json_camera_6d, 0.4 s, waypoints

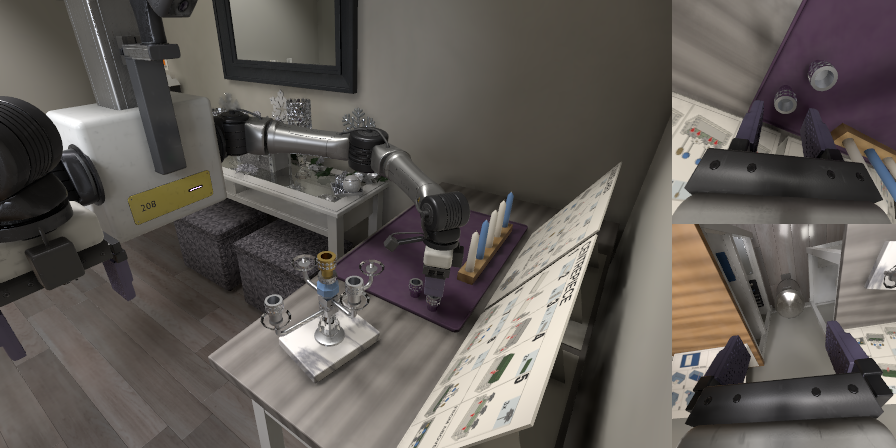R -276 90 389, 2 87 48, 62 -39 68, 94. L 216 127 818, 2 88 48, 31 -46 83, 48. Base. Camera 593, -2 -88 -48
{"right": {"position": [-0.276, 0.090, 0.389], "rotation": [-0.786, -0.285, 0.548, 0.618, -0.392, 0.682], "gripper": 0.094}, "left": {"position": [0.216, 0.127, 0.818], "rotation": [-0.950, -0.130, 0.284, 0.311, -0.462, 0.831], "gripper": 0.048}, "base": [0.000, 0.000, 0.000]}

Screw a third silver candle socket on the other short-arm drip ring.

{"right": {"position": [-0.276, 0.090, 0.389], "rotation": [-0.786, -0.285, 0.548, 0.618, -0.392, 0.682], "gripper": 0.094}, "left": {"position": [0.219, 0.166, 0.841], "rotation": [-0.951, -0.128, 0.282, 0.309, -0.462, 0.831], "gripper": 0.048}, "base": [0.000, 0.000, 0.000]}
